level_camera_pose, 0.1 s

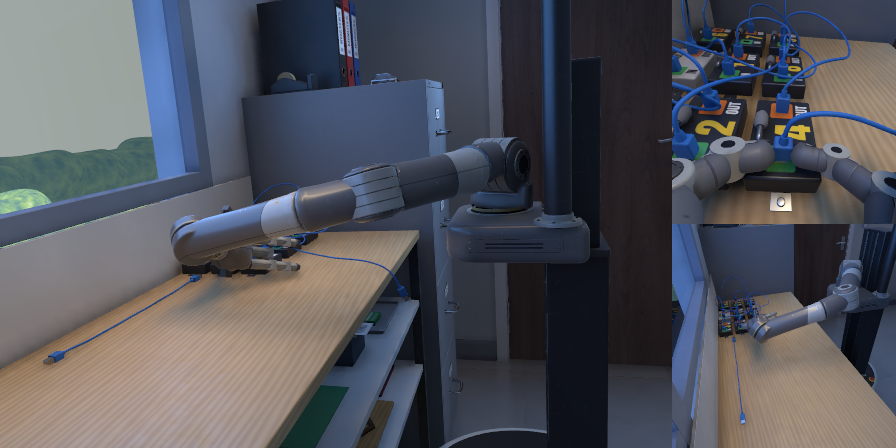R -237 335 1377, 29 37 88, 95 -2 -31, 13, tips 0 -20 157, 30 110 168, 0 16 159, -30 114 165. Base. Camera 378, -2 19 98, 100 9 0
R441584594529537588595498469013t500500500i500500500m500500500r500500500 B500500500

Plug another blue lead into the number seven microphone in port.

R441584595529540587595498469027t500495501i500513490m500509501r500510493
